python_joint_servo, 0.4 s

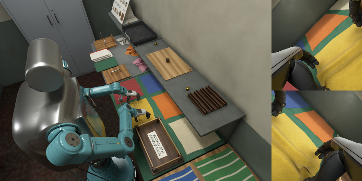R joints 39 -1 -84 72 -1 -73 84, 412 67 44, 0 0 -100, 100 0 0, 67, tips 15 6 124, 21 88 126, 4 88 126. L joints -3 18 -12 102 6 -56 17, 413 251 45, 0 0 -100, -100 0 0, 67, tips 15 -6 125, 21 -87 126, 4 -88 126. Torso joints 428. Base. Camera 248 -571 1064, 16 66 -73, 93 -36 -12
right.servo_j([0.689, -0.024, -1.461, 1.253, -0.013, -1.276, 1.460])
right.gripper.move(0.067)
right.move_thumb(0.015, 0.006, 0.124)
right.move_index(0.021, 0.088, 0.126)
right.move_middle(0.004, 0.088, 0.126)
left.servo_j([-0.052, 0.313, -0.202, 1.776, 0.101, -0.983, 0.301])
left.gripper.move(0.067)
left.move_thumb(0.015, -0.006, 0.125)
left.move_index(0.021, -0.087, 0.126)
left.move_middle(0.004, -0.088, 0.126)
torso.move(0.428)
base.move(0.000, 0.000, 0.000)

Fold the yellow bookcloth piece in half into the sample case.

right.servo_j([0.718, -0.040, -1.527, 1.189, 0.018, -1.230, 1.517])
right.move_index(0.022, 0.088, 0.125)
left.servo_j([-0.043, 0.302, -0.209, 1.718, 0.092, -0.935, 0.299])
